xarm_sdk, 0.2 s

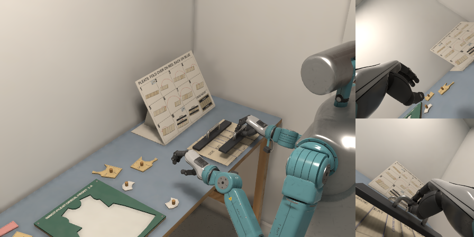R 516 -200 79, 77 0 -64, 64 -13 76, 0, tips 14 40 123, 21 47 123, 3 45 122. L 522 202 139, 74 -8 -67, -66 8 -74, 27, tips 15 -26 124, 21 -68 125, 4 -67 125. Base. Camera -173 1173 1056, 50 -69 -52, -81 -59 0
right.set_servo_cartesian([516.1, -200.2, 79.4, 130.3, -5.6, 85.3])
right.set_gripper_position(0)
right.move_thumb(14.0, 40.0, 122.8)
right.move_index(21.0, 46.9, 123.3)
right.move_middle(3.2, 45.0, 122.3)
left.set_servo_cartesian([522.5, 202.0, 139.4, -131.9, 0.2, -96.6])
left.set_gripper_position(238)
left.move_thumb(14.8, -25.6, 124.0)
left.move_index(21.3, -67.5, 125.4)
left.move_middle(3.8, -67.5, 125.1)
base.move(0.0, 0.0, 0.0)

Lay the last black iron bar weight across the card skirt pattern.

right.set_servo_cartesian([515.1, -199.8, 79.7, 130.4, -5.6, 85.4])
right.move_thumb(20.2, 71.2, 106.7)
right.move_index(19.1, 30.1, 114.1)
right.move_middle(4.8, 39.7, 119.2)
left.set_servo_cartesian([521.9, 202.1, 140.0, -131.8, 0.2, -96.6])
left.set_gripper_position(241)
left.move_thumb(14.9, -25.9, 124.0)
left.move_index(21.3, -68.2, 124.8)
left.move_middle(3.8, -67.0, 125.1)
base.move(0.1, 0.1, 0.0)
